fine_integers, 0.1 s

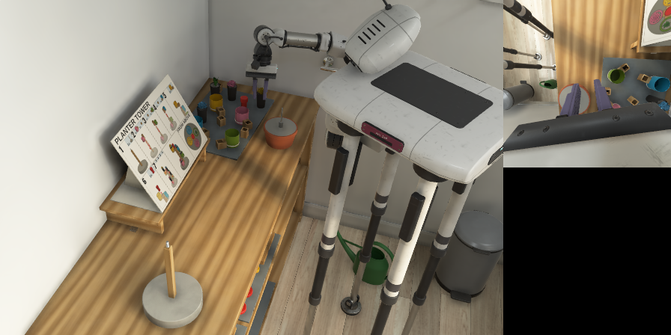R 604 39 1048, -20 23 -95, 76 65 0, 26. Base. Camera -568 1269 2164, 53 -54 -66, -69 -72 4
60405,3946,104842,-11859,-25960,-1815,2610,0,0,0

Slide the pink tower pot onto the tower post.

61898,4818,104188,-14122,-24931,-2225,2610,0,-4,1
